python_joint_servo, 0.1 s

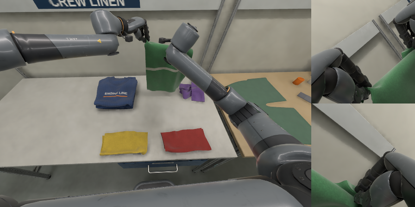R joints 46 34 -33 100 -6 -86 63, 707 -202 1257, 49 -20 -85, 78 -35 53, 0, tips 18 37 123, 24 52 125, 6 54 126, -13 48 121. L joints 96 56 -96 91 50 -9 59, 725 -12 1282, 39 -37 -84, -62 57 -54, 0, tips 12 -40 123, 24 -51 125, 6 -56 127, -13 -48 121. Torso joints 788. Base. Head -5 52. Camera 119 -7 1536, 62 -5 -79, -9 -100 0
right.servo_j([0.809, 0.601, -0.577, 1.740, -0.108, -1.496, 1.096])
right.gripper.move(0.000)
right.move_thumb(0.018, 0.037, 0.123)
right.move_index(0.024, 0.052, 0.125)
right.move_middle(0.006, 0.054, 0.126)
right.move_ring(-0.013, 0.048, 0.121)
left.servo_j([1.677, 0.970, -1.668, 1.595, 0.873, -0.165, 1.024])
left.gripper.move(0.000)
left.move_thumb(0.012, -0.040, 0.123)
left.move_index(0.024, -0.051, 0.125)
left.move_middle(0.006, -0.056, 0.127)
left.move_ring(-0.013, -0.048, 0.121)
torso.move(0.788)
base.move(0.000, 0.000, 0.000)
head.move(-0.086, 0.909)

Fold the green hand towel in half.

right.servo_j([0.806, 0.603, -0.578, 1.740, -0.110, -1.496, 1.096])
right.move_thumb(0.023, 0.077, 0.101)
right.move_index(0.022, 0.024, 0.111)
right.move_middle(0.006, 0.038, 0.117)
left.servo_j([1.675, 0.974, -1.668, 1.596, 0.870, -0.169, 1.024])
left.move_thumb(0.022, -0.080, 0.100)
left.move_index(0.022, -0.025, 0.111)
left.move_middle(0.006, -0.039, 0.118)
